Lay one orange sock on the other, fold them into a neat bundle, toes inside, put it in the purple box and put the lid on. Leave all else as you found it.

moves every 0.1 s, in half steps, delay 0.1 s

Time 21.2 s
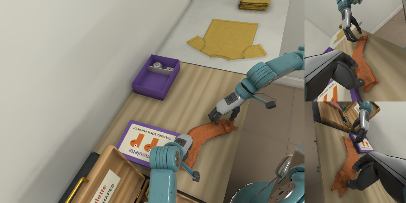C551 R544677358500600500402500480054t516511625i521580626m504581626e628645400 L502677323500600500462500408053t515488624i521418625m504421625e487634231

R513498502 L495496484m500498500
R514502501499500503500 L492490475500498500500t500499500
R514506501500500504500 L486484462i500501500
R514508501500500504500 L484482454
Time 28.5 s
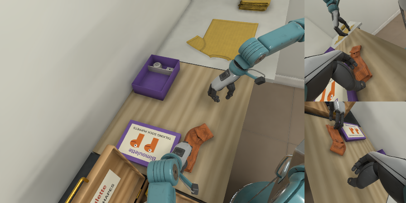C551 R545668378514599500401514497023t515528624i521566625m504566625e628619410 L501679318502600504462505407053t515487624i521419625m504419625e488627224

R505500504499514503500t500490500i500509500m500510500 L499536498t500495500i500505500m500505500
R510500508499524505500t500486500i500514500m500515500 L497538499i500505500m500505500
R513500513498532508500t500483500i500517500m500517500 L500528500t500496500i500505500m500505500
R514500515497536507500t500482500i500518500m500517500 L502514503t500496500i500505500m500505500
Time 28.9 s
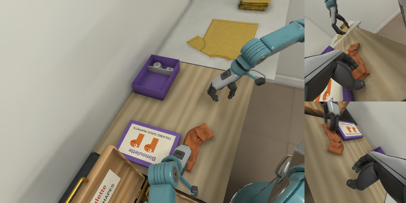C551 R546668379511599497401511510045t515517624i521577625m504578625e631621411 L501685318502600504462505407044t515483624i521424625m504424625e490631224

R514500515497538507500t500481500i500518500m500517500 L501506506t500496500i500505500m500505500
R513500513498538508500t500484500i500516500m500518500 L501506506500500500500t500496500i500505500m500505500
R516500514498538508500t500485498i500511500m500515500e516504500 L503506505t500495500i500505500m500505500
R516500514497538507500i500506500 L504506507t500495500i500505500m500505500
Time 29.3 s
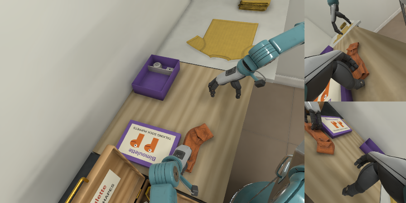C551 R549668382504600493407506537090t515495624i521600625m504600625e635623411 L501686320502600505462505407038t515482625i521429625m504429625e490632225

R513500513497538507500i500504499 L502506508t500495500i500505500m500505500
R513500513497538507500 L502506508t500494500i500505500m500505500
R513500513500538507500t500499500 L502506508t500494500i500505500m500504500
R513500513500536507500 L504506507t500493499i500505500m500504500
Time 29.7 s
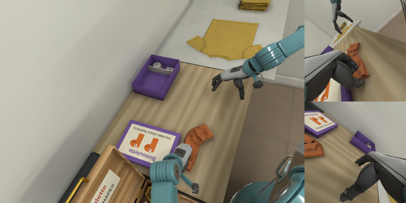C551 R552668385496600491421503561096t515488623i521605624m504606625e637625410 L502686321502600505462505407028t515479625i521436625m504436625e490635227

R513500511497534507500 L504506507t500493499i500505500m500504500
R511500510499528505500 L502506508t500494499i500504500m500504500
R507500508499520503500 L501504506t500496500i500504500m500503501
L503504505t500496500i500503500m500503501
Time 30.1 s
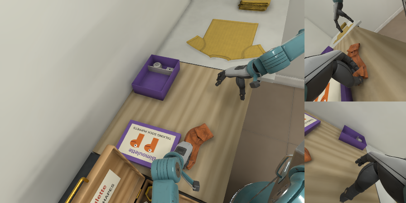C551 R554668387490599492437500578096t515488623i521605624m504606625e638628409 L503686323502600505462505408014t515472624i521443625m504442624e490636228

R501500502500502500500 L503504505i500503501m500503501
L503504505t500495500i500503501m500504501
L502502503t500495500i500503501m500504501
L502488503497506502500t500494500i500504500m500504501
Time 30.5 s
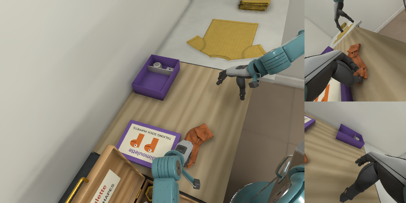C551 R554667388489599492439500579096t515488623i521605624m504606625e638628409 L503686324502600505462505407007t515469624i521448625m505447625e490637229

L504470507494512501500t500494500i500505499m500505500
L509450515492516502500t499493499m500505499
L516442523491518505500t499495499i500503499m500502499
L523444533490520506500t501482494i499511495m500506496
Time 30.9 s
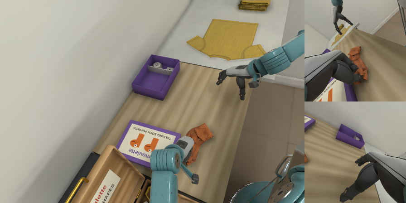C551 R554668388489599492439500579096t515488623i521605624m504606625e638628409 L504678326500600500454500411002t516467625i521450626m504450626e487639237

L529452541490520506500t503469487i497520491m501511494
L534464547490520506500t504460480i496526486m501514492
L537476553490522506500
L539492556490524506500
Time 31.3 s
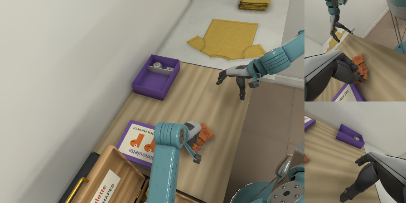C551 R554668388489599492439500579096t515488623i521605624m504606625e638628409 L511669335495600493442492419000t517466625i522451625m506452625e485643257

L540508555489524509500t504460480i496526486
L536526548490524511500m501512493
L530538542492524510500
L522544529494522509500m501512493
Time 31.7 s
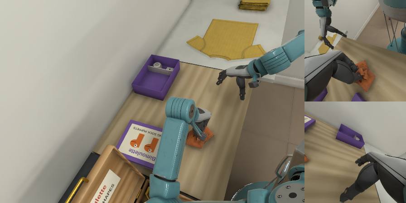C551 R554668388489599492439500579096t515488623i521605624m504606625e638628409 L518672345487598487429481432000t516466625i521451625m504453625e487646276

L512540516494518509500i496526485
L506526506496510505500
hold
hold
